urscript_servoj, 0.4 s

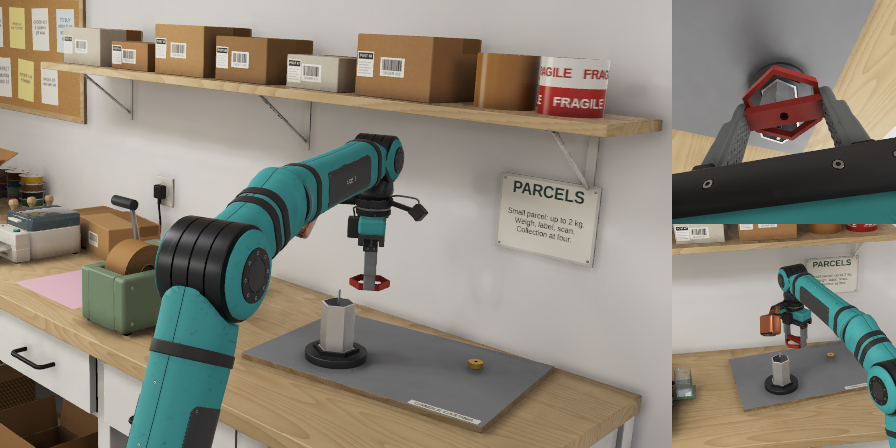R joints -16 19 68 -1 93 -109, 812 216 1040, 0 -1 -100, -81 -58 0, 64. Camera -398 -683 1471, 76 62 -22, 64 -77 5
servoj([-0.2829, 0.3261, 1.1820, -0.0100, 1.6293, -1.9094])
rq_move(106)

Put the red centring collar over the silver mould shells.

servoj([-0.3571, 0.3313, 1.1888, -0.0065, 1.6217, -1.7514])
rq_move(129)
